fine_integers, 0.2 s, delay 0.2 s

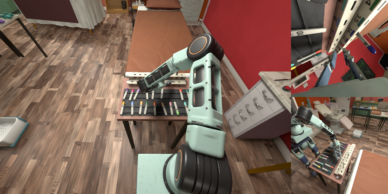R 630 -37 89, 62 -65 -45, 79 50 37, 27. Base. Camera -6 135 713, 61 0 -80, 0 -100 0
63040,-3686,8907,11803,16647,-2427,2689,0,0,0

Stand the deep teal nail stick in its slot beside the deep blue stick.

61942,-5707,8660,15247,15293,-3084,2690,7,3,3
